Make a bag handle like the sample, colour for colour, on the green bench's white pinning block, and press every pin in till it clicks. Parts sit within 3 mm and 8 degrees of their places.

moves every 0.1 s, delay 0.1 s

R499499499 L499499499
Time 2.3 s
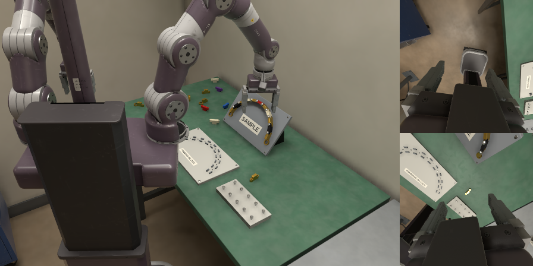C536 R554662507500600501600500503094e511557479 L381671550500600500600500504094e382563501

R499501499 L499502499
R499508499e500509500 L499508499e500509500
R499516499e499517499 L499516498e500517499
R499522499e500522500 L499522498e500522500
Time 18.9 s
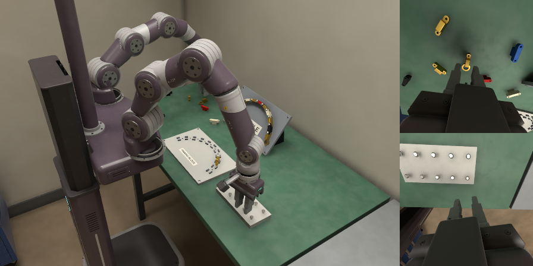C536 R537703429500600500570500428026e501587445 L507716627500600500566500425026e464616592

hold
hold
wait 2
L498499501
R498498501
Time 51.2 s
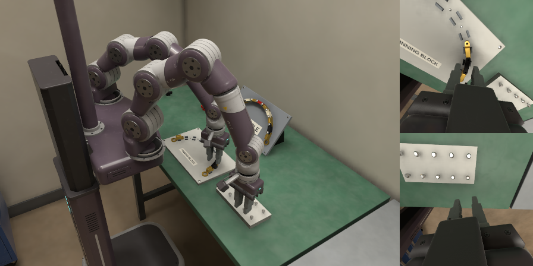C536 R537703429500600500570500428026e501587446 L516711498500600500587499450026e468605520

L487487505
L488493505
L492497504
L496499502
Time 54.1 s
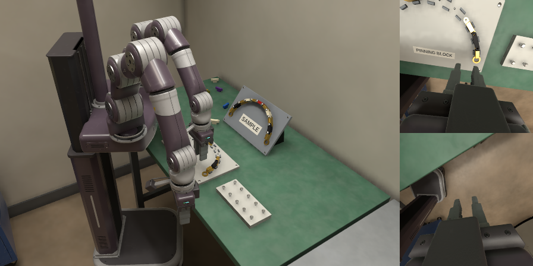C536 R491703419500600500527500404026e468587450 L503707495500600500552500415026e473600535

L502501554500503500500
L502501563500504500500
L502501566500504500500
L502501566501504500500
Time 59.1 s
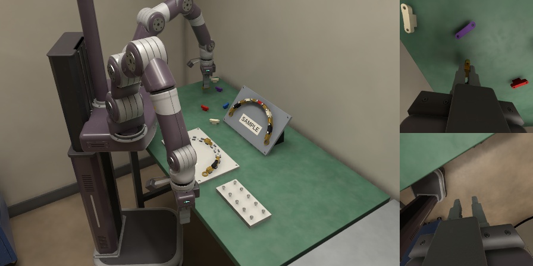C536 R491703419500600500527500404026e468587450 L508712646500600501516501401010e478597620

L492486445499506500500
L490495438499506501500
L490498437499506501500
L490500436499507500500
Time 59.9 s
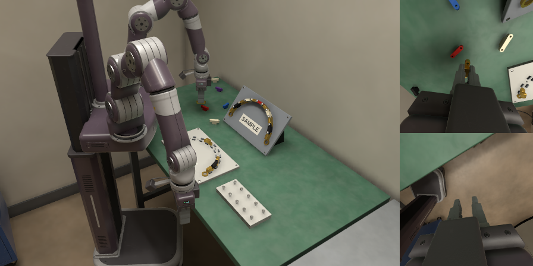C536 R491703419500600500527500404026e468587450 L502709593500600501498501400010e476586589

L490499436498507500500
L490499437498506500500
L490500437498506500500
L491501439498506501500
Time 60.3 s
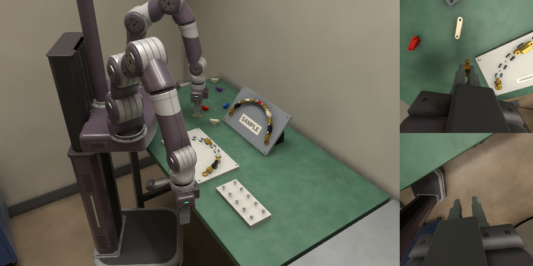C536 R491703419500600500527500404026e468587450 L498709565501600501488502401010e474586572

L491503443498506501500
L493509455498504500500
L494515470
L497516486
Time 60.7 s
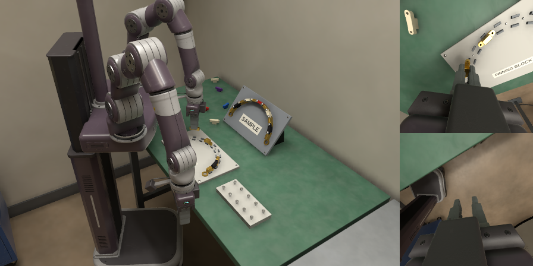C536 R491703418500600500527500404026e468587450 L496712547500600501482501402010e473588561

L499513496
L499507500
L499502501500501500500
hold
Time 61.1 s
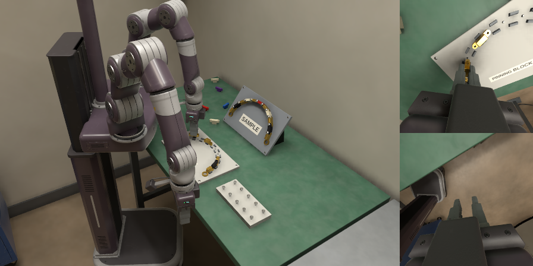C536 R491703419500600500527500404026e468587450 L495716544500600500482500402010e476593557

hold
hold
L499502501
L500504501
L500505501
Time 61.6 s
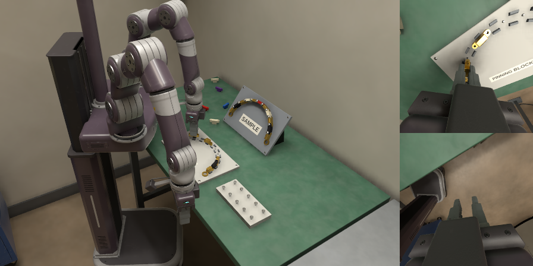C536 R491703419500600500527500404026e468587450 L495717544500600500481500402010e477594556

L500505501
L500504501
L500504501
L500504500
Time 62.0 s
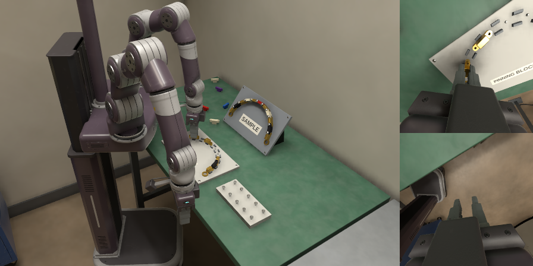C536 R491703419500600500527500404026e468587450 L496719545500600500481500402010e478595556

L499503500
L500502501
hold
hold
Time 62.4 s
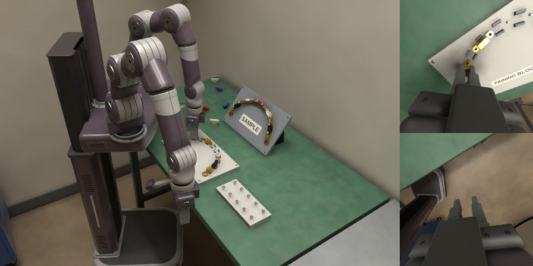C536 R491703419500600500527500404026e468587450 L496721545499600500481500402010e479596555

L500499501
hold
hold
hold
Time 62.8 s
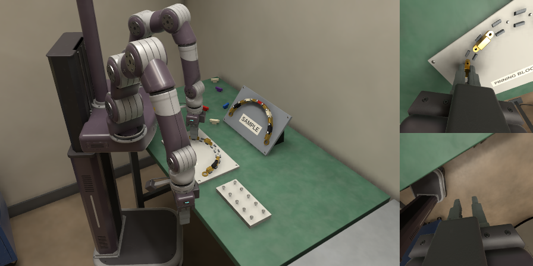C536 R491703419500600500527500404026e468587450 L496721545500600500481500402010e479596555

L500500500500500500516
hold
L499499501
hold
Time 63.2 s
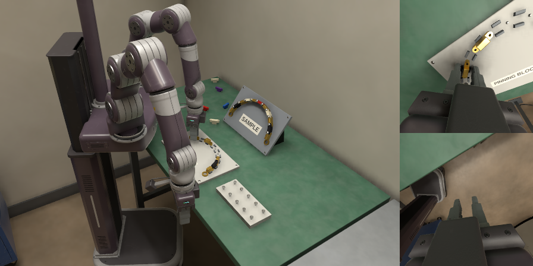C536 R491703419500600500527500404026e468587450 L496721544499600500481500402026e479596555

L499498501
L499492501
L500484504
L506479514
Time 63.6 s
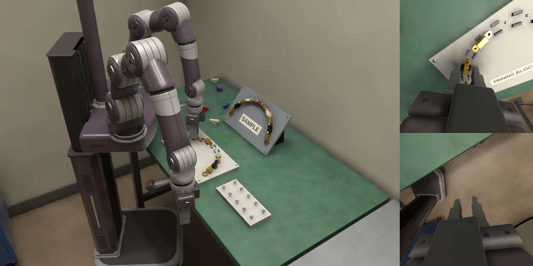C536 R491703419500600500527500404026e468587450 L496718545499600500481500402026e478595556

L513479527
L521486542500501500500
L527493553500502500500
L529498557500503500500
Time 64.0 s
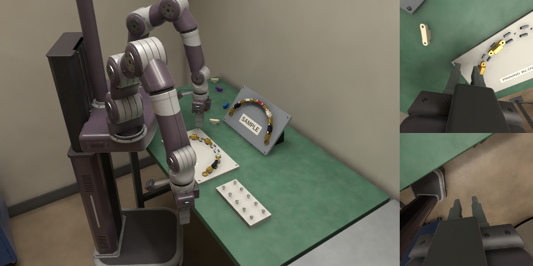C536 R491703419500600500527500404026e468587450 L503711558500600499480499402026e477589566

L530500557501503499500
L529499557502502499500
L528499556502502500500
L528500554501502500500
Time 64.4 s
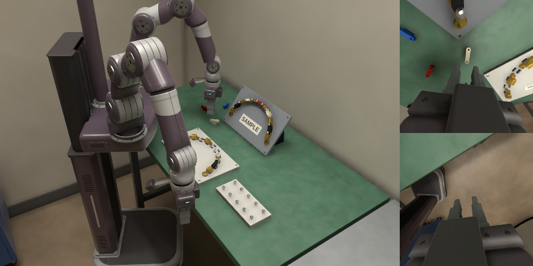C536 R491703419500600500527500404026e468588450 L516711583499600499476499403026e483590582

L529500552501503499500
L532500551
L536500550502502500500
L542499546502503500500
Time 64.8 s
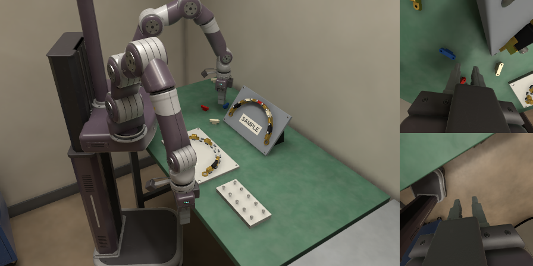C536 R491703419500600500527500404026e468588450 L532711607499600499472499404026e491598598

L546499540501502499500
L546500529501502499500
L545501519501502499500
L541505513
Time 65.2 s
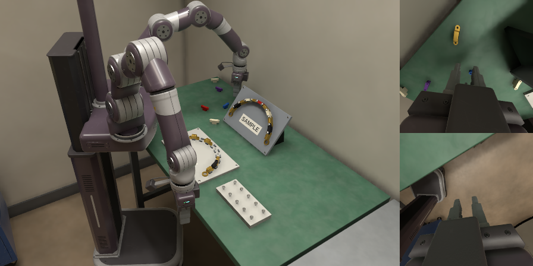C536 R491703419500600500527500404026e468587450 L549711620499600499469499405026e498606603

L536509510501501499500
L524511507
L511511504
L503507501
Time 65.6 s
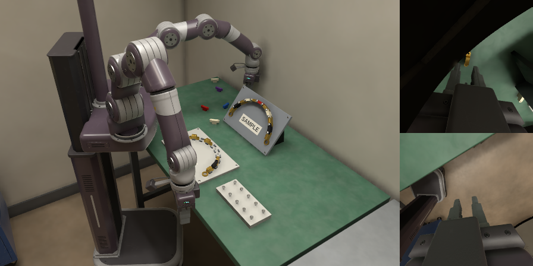C536 R492703419500600500527500404026e468587450 L563715624499600500468500405026e506622606

L500502500
L499499500500500499500
hold
L500501500
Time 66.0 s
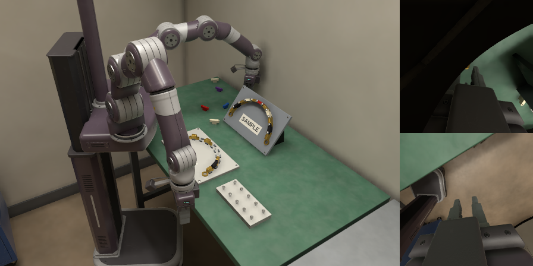C536 R491703419500600500527500404026e468587450 L563716624500600500468500405026e506622606

L501510499
L501518497500499500500
L500518497
L500513499
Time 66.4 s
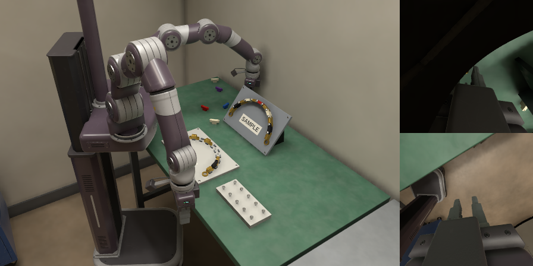C536 R491703419500600500527500404026e468587450 L563721623499600500469500405026e507625606

L499506501
hold
hold
hold
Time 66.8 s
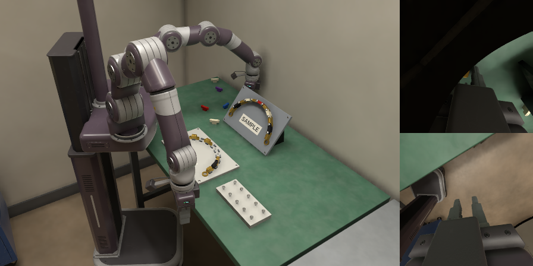C536 R491703419500600500527500404026e468587450 L563724623500600500469500405026e508628606

L499500500
L499500500500500500473
hold
hold
hold
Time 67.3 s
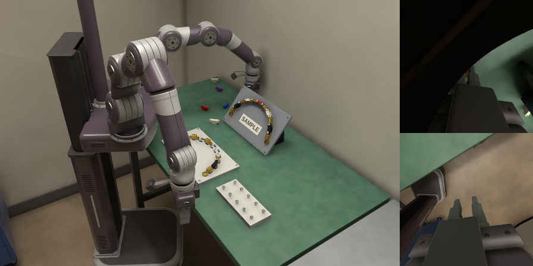C536 R491703419500600500527500404026e468587450 L563724623499600500469500405010e508628606

L499497500
L499490500
L499483500
L495475500500501500500
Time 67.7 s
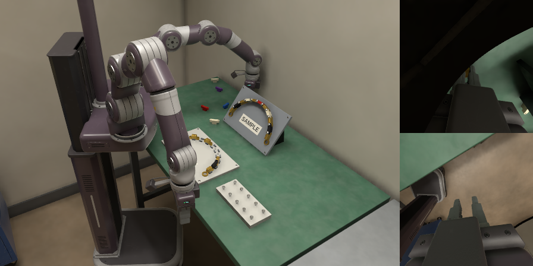C536 R491703419500600500527500404026e468587450 L563722622500600500469500405010e508627605

L488472499500503500500
L474472497500506500500
L458477495499508500500
L444485494499511501500
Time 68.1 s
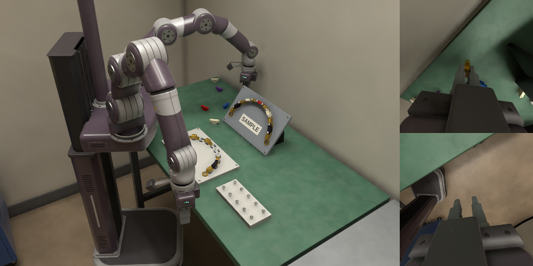C536 R491703419500600500527500404026e468587450 L556711621501600500463501407010e503614604

L436494492500513501500
L435499486500514501500
L438500478499514502500
L447500464499514502500
